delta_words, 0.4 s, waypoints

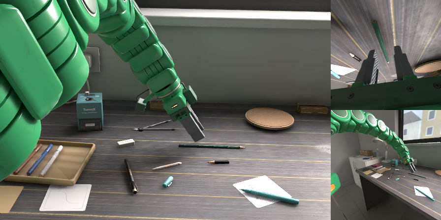R 87 447 872, 55 84 -1, 3 -1 100, 32. Camera 489, 1 41 91, 100 -1 0

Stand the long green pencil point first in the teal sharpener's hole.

R right 5 down 10 near 6 tipaway 0
